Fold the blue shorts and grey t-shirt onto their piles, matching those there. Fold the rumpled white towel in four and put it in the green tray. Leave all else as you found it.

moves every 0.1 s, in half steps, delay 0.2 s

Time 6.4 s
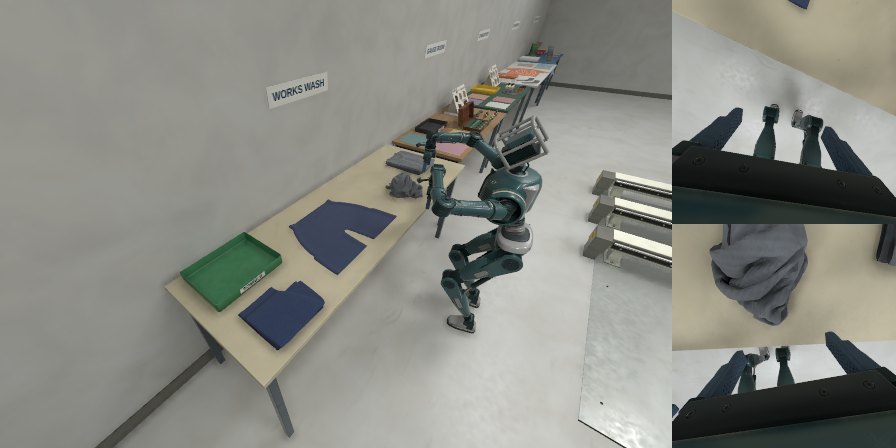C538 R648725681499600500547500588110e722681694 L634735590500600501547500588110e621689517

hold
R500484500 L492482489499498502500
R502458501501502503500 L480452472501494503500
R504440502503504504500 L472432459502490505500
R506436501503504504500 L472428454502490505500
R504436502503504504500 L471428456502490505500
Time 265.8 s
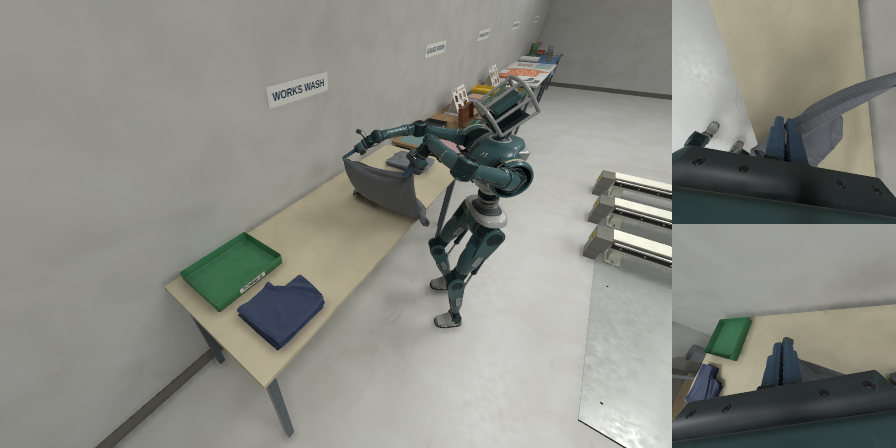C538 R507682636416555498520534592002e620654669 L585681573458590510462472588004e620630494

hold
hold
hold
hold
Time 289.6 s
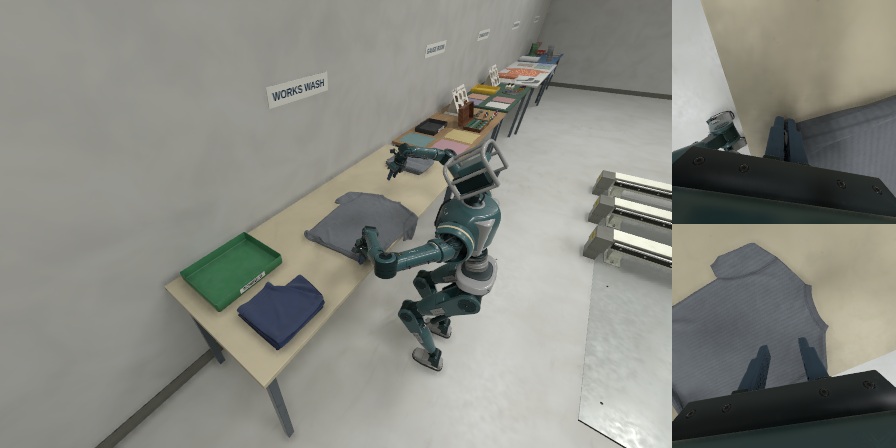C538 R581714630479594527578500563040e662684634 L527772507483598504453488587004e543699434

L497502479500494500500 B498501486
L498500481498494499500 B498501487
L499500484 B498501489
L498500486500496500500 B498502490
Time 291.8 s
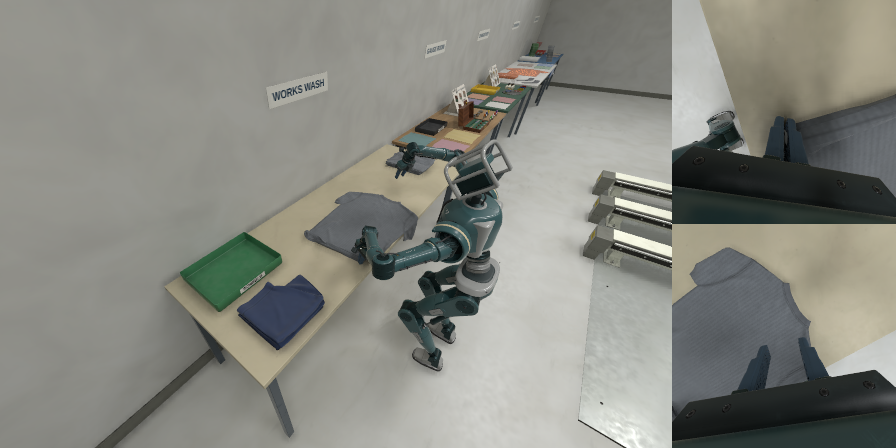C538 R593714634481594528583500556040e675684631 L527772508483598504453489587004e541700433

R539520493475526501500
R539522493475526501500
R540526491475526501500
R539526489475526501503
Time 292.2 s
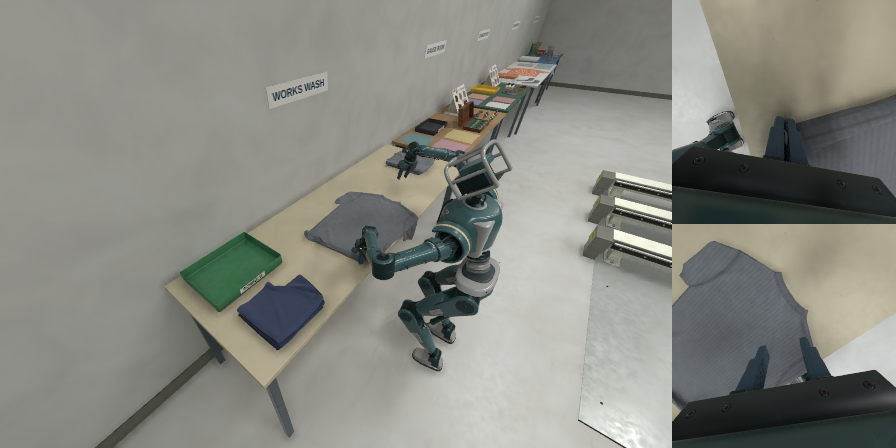C538 R599717633484597520589506545043e678686631 L527772508483598504453489587004e541700433

R539528489477526502500
R540530487477526502500
R542530488475526501500
R540532487475526501500
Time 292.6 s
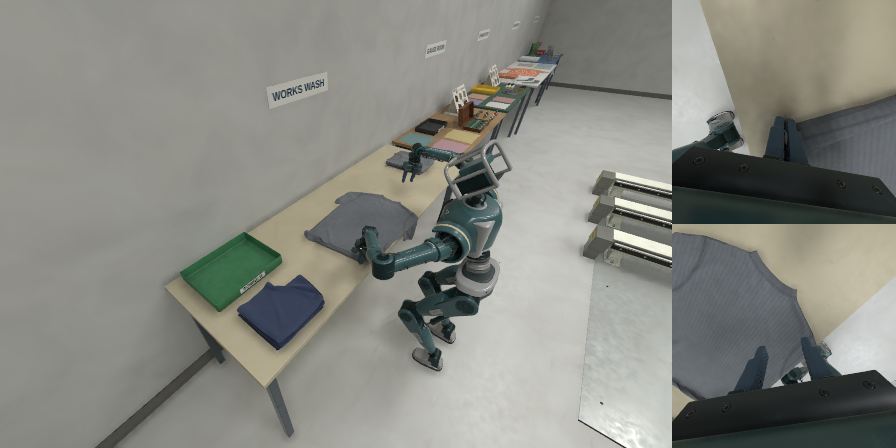C538 R607722631485599505596513525046e687690632 L527772508483598504453489587004e541700433

R541534485475526501500
R542534483475526501504
R544534484475524501500
R544536484475524501500
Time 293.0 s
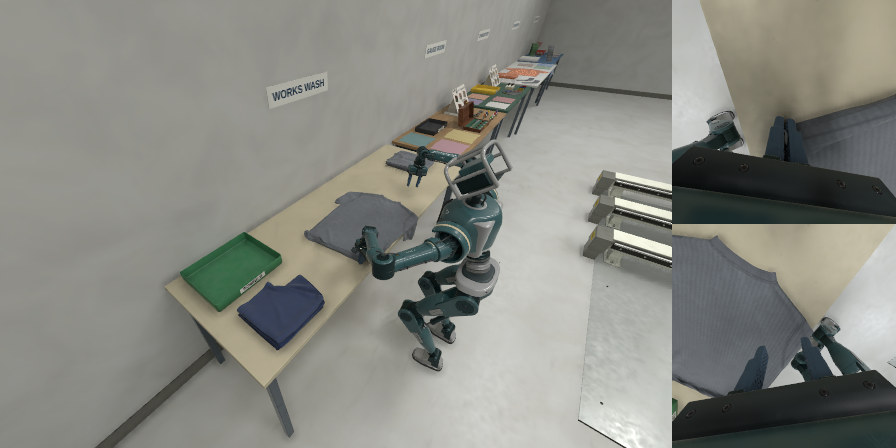C538 R616729628484598490599517503046e697695632 L527772508483598504453489587004e541700433

R545540482475526501500
R543542481475526501500
R546544481475526501500
R546548481476526499500
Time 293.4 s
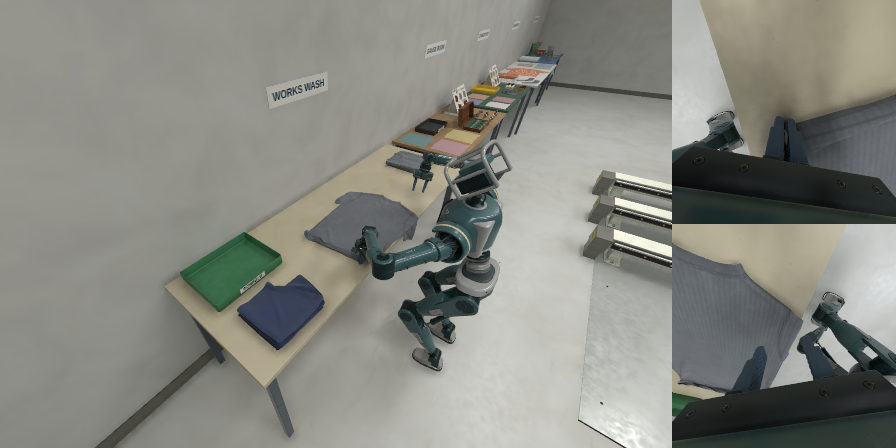C538 R625737625480595476597516482050e709700628 L527772508483598504453489587004e541700433

R547550479478526500500
R548554480477526502500
R549556478475524501500
R549558478475524501500
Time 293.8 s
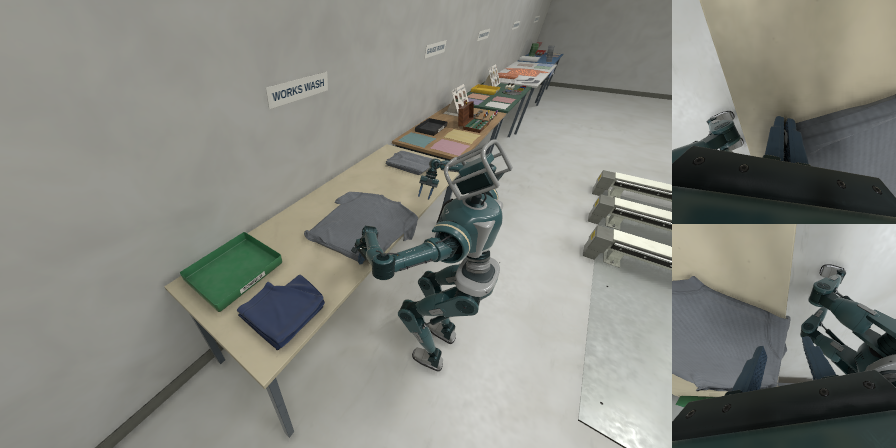C538 R635747621473589464591511461050e722702622 L527772508483598504453489587004e541700433

R550558476475526501500
R547556479477524502500
R531536487487516500500e528500476
Re509504491
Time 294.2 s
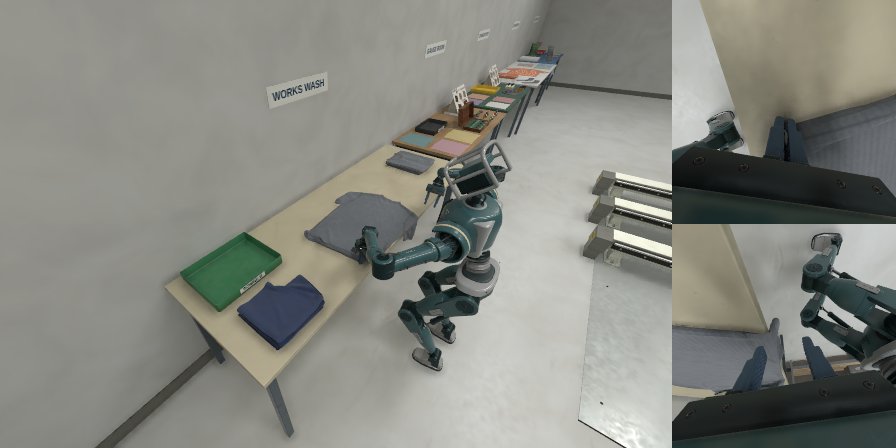C538 R645759616465581454582503443050e733702614 L527772508483598504453489587004e541700433

R501500498500500500500
hold
R500500500
R497498501502498501500
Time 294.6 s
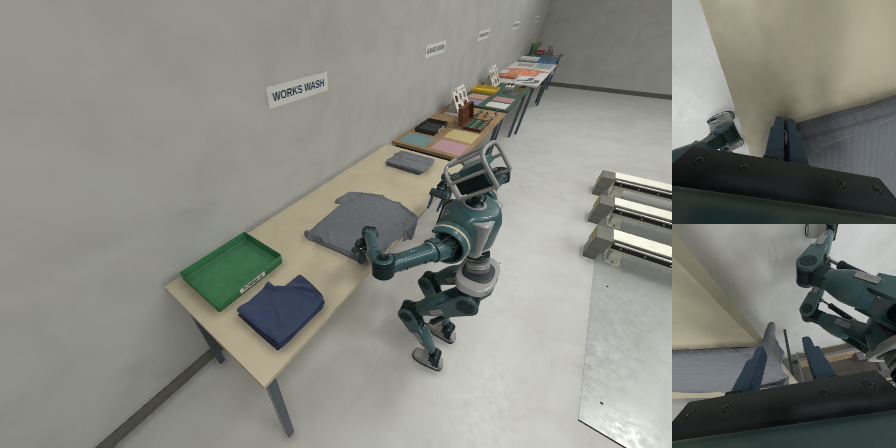C538 R649764614461578452578500438050e737703611 L527772507483598504453489587004e541700433

R488494496509488500500
R478490491518476500497
R471490490522470500500
R471490490524470501500
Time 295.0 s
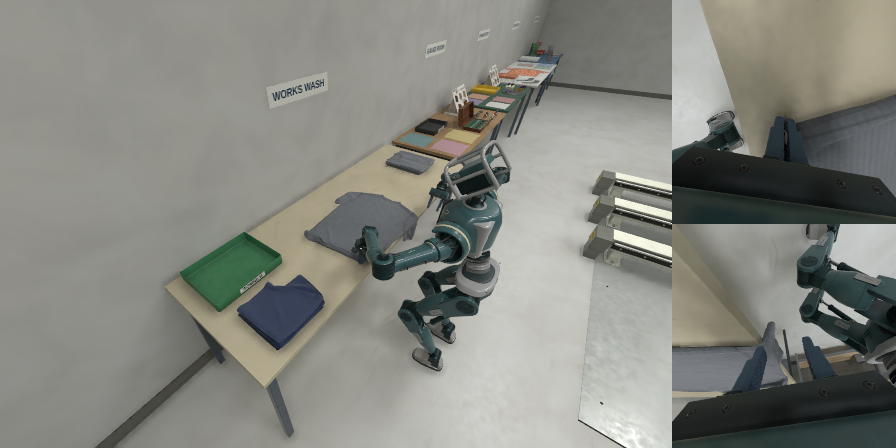C538 R648763614463579452580502441050e736703612 L527772508483598504453489587004e541700433

R473492491524472501500
R475492492524472501500
R474494494525470499500
R474496494525470499496
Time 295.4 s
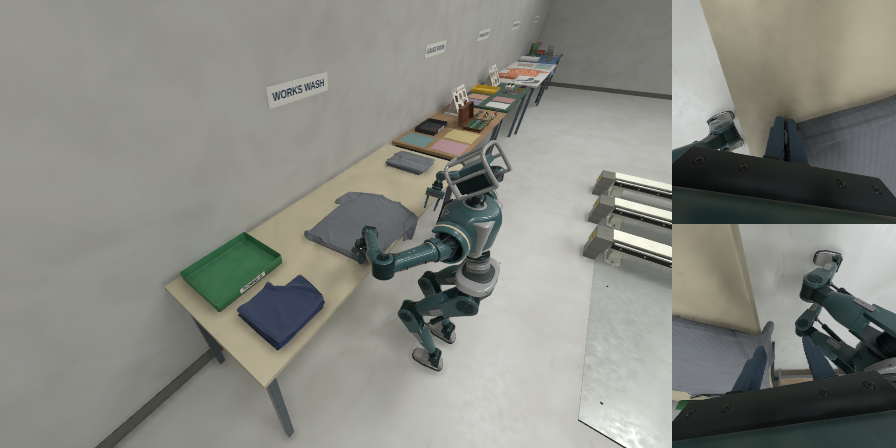C538 R642761612472587460591511460050e730703617 L527772508483598504453489587004e541700433

R474498494522472500500
R476498494522470500500e463496524
R475498496522470500500e461494523
R475498496524470501500e462496521
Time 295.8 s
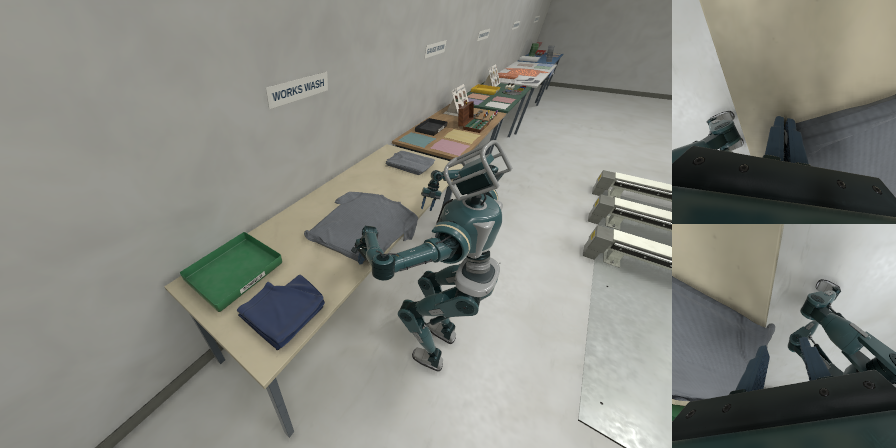C538 R637761610480593471597516483043e723704622 L527772508483598504453489587004e541700433

R477500497524472501500e466500519
R479500498524472501497e462498517
R477500497522470500500
R477500497522470500500
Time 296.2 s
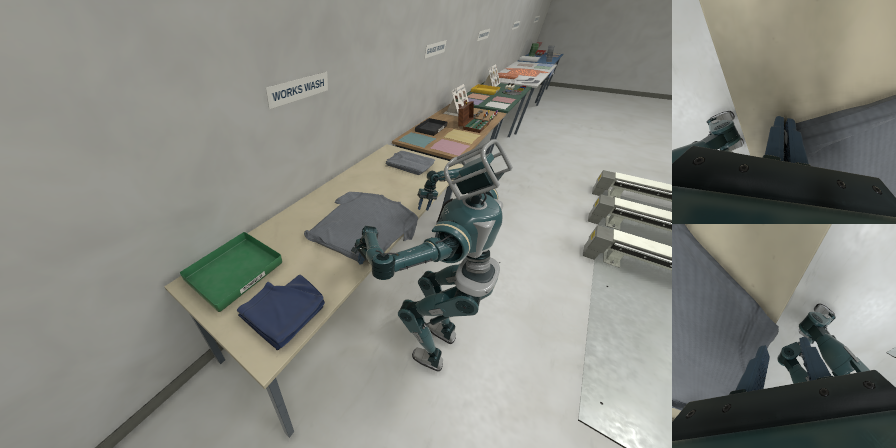C538 R632760609485597484598517507043e715703626 L527772508483598504453489587004e541700433

R477502497517468497500
R478504495509464496500
R477506497505464494500
R477508497504464493500
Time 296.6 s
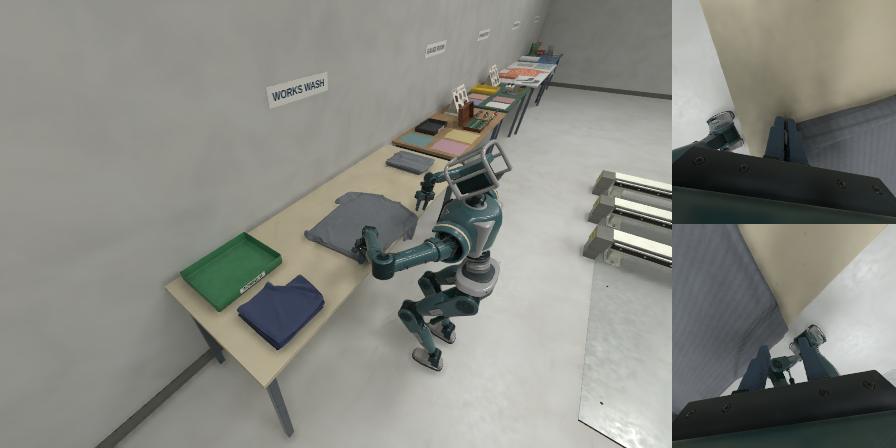C538 R627760609488599496594513531040e706703630 L527772508483598504453489587004e541700433

R478512495504464493500
R478514495505464494500
R481516497505464494500
R487518500504464493500e466496505
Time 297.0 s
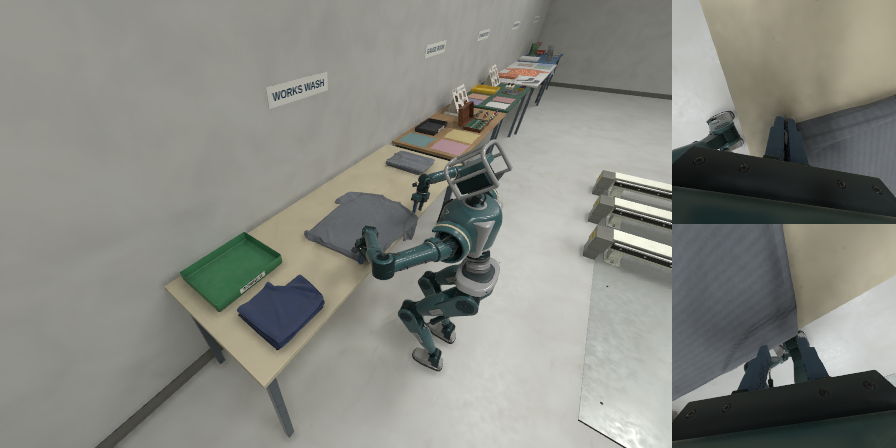C538 R622762608494600497583507556040e697704632 L527772508483598504453489587004e541700433

R493522501504470493500e476498503
R496526500504478497500
R501538498501488498500
R500544500
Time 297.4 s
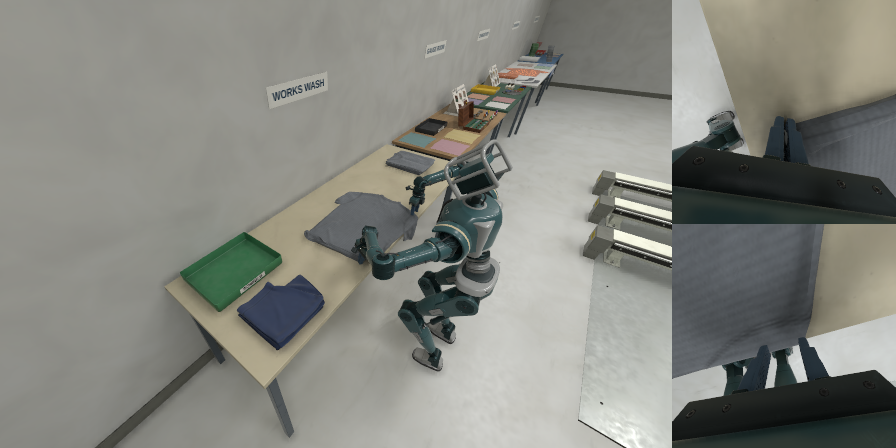C538 R619766608499600499566501575040e690704633 L527772508483598504453489587004e541700433

R500530500500500500500
hold
hold
hold
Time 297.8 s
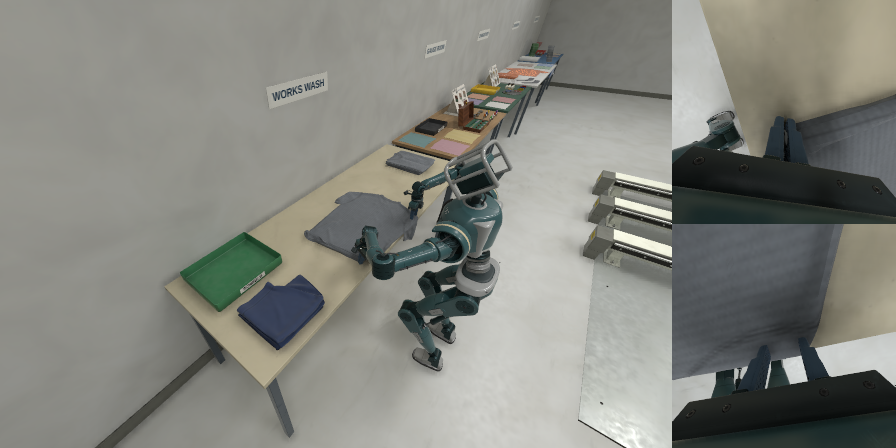C538 R618774608500600500562500578040e688707633 L527772508483598504453489587004e541700433

R500500500
R500502500
R500506500
R500508500
R500508500
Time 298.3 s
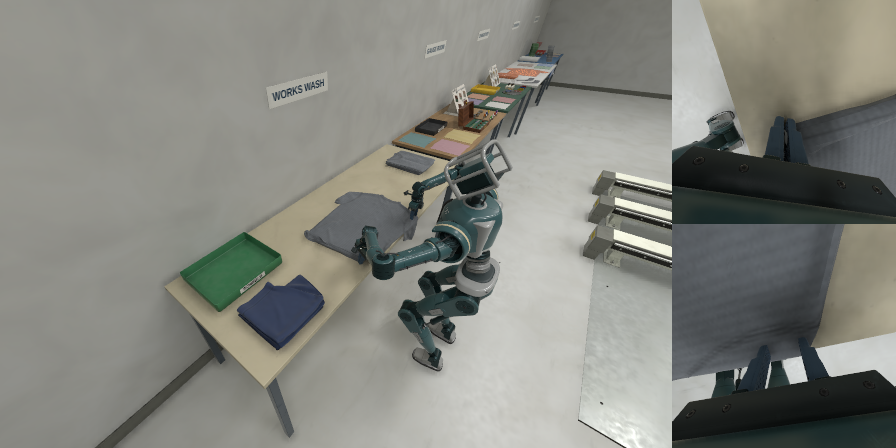C538 R619774608500600500562500578040e688707633 L527772508483598504453489587004e541700433

R500506500
R500506500
R500508500
R500508500500500500490
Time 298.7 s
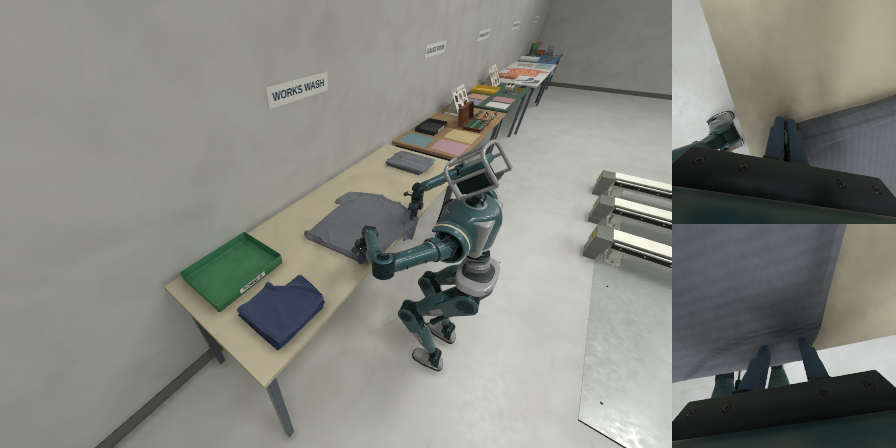C538 R618775608500600500562500578040e688707633 L527772507483598504453489587004e541700433

R500506500500500500490
R502506501500500500490
hold
R503508499501500498492
hold
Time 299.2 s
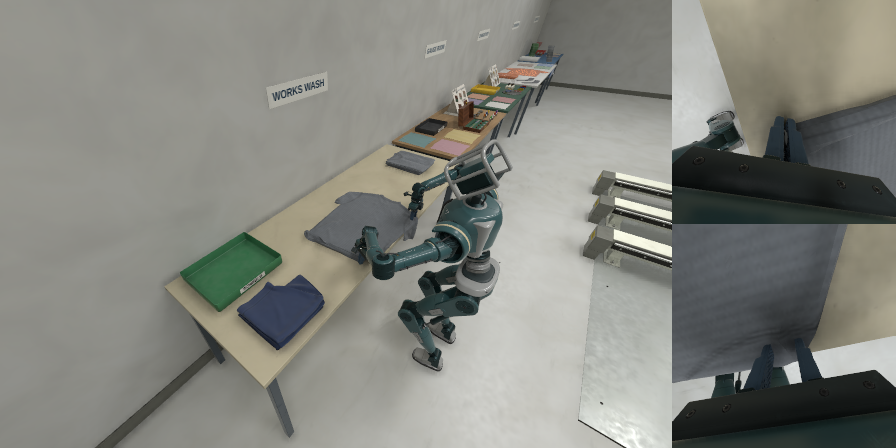C538 R618775608499600500562500578030e688707633 L527772507483598504453489587004e541700433

R503506499
hold
R502508501498500499490
R502508501498500499490
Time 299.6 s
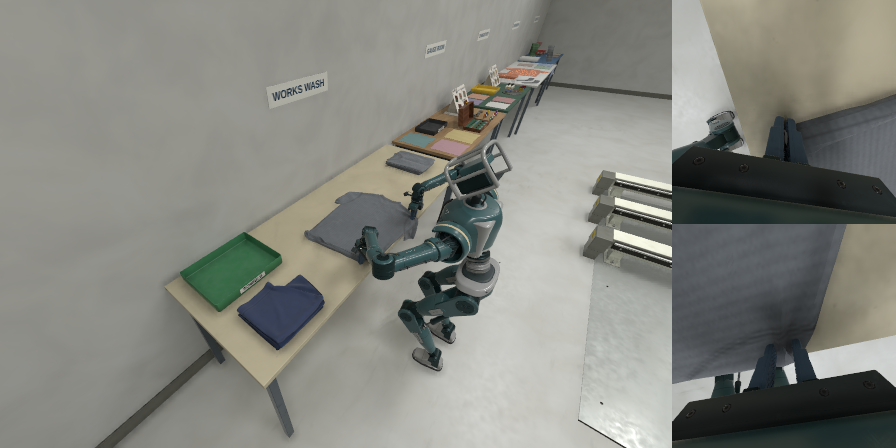C538 R618775608500600501562500578023e688707633 L527772507483598504453489587004e541700433

hold
R503506499
R503506499501500498494
hold
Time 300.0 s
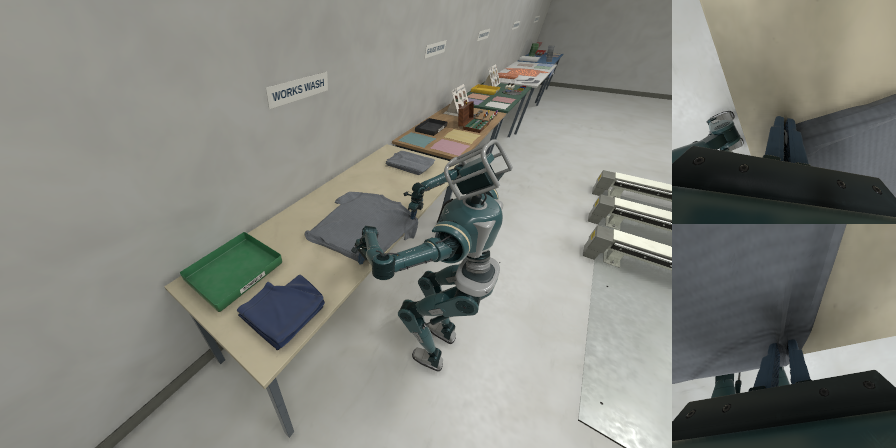C538 R618775608500600500562500578014e688707633 L527772507483598504453489587004e541700433

hold
R502508501
hold
hold
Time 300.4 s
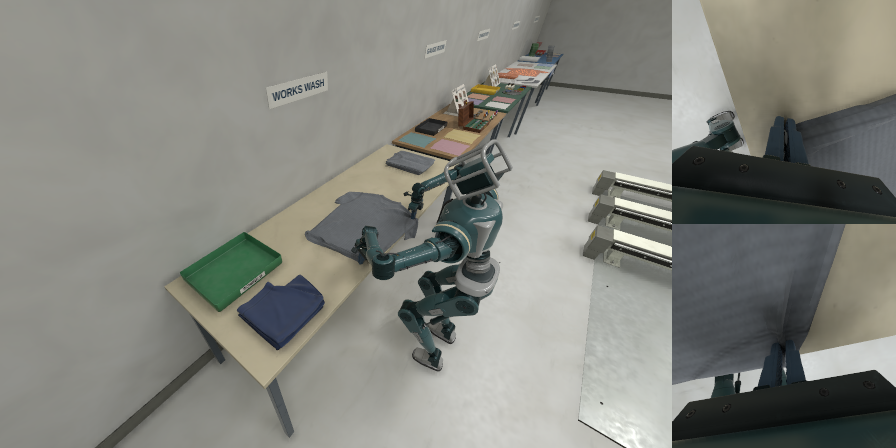C538 R618775608500600500562500578007e688707633 L527772507483598504453489587004e541700433

hold
R503506499
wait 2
R502508501
hold
